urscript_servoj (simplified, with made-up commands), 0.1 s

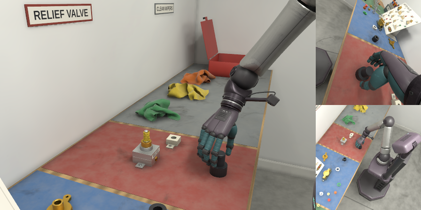R joints 54 35 24 117 30 48 -131, 384 -86 55, 0 0 -100, 25 97 0, 67, tips 15 7 124, 21 88 125, 4 88 125, -12 88 122, -28 89 109. Torso joints 699. Camera 201 579 461, 47 -81 -35, -86 -50 0
servoj([0.9354, 0.6038, 0.4269, 2.0335, 0.5242, 0.8297, -2.2871])
rq_move(77)
set_thumb([0.015, 0.007, 0.124])
set_index([0.021, 0.088, 0.125])
set_middle([0.004, 0.088, 0.125])
set_ring([-0.012, 0.088, 0.122])
set_little([-0.028, 0.089, 0.109])
set_torso([0.699])

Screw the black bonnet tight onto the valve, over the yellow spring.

servoj([0.9314, 0.6927, 0.4208, 2.0306, 0.5205, 0.7524, -2.3293])
rq_move(89)
set_thumb([0.015, 0.008, 0.124])
set_index([0.021, 0.087, 0.125])
set_middle([0.004, 0.087, 0.125])
set_ring([-0.012, 0.087, 0.122])
